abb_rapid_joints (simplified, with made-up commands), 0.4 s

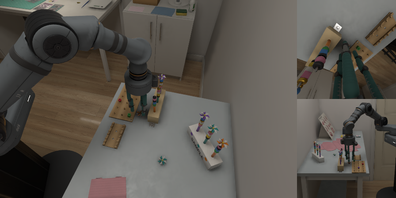R joints 46 -69 49 77 -17 64 39, 579 65 46, -1 0 -100, -55 -84 1, 46. Torso joints 693. Base. Camera 536 -385 647, 12 63 -77, 99 -17 1
MoveAbsJ [45.8,-69.1,49.4,76.8,-16.8,63.6,38.9], v10, fine, tool0;
g_MoveTo 45.9;
Set_torso [693.5];
Set_base [0.0,0.0,0.0];

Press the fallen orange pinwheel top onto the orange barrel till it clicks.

MoveAbsJ [45.8,-69.0,49.9,76.7,-16.7,63.1,39.6], v10, fine, tool0;
Set_base [-0.2,0.0,0.0];
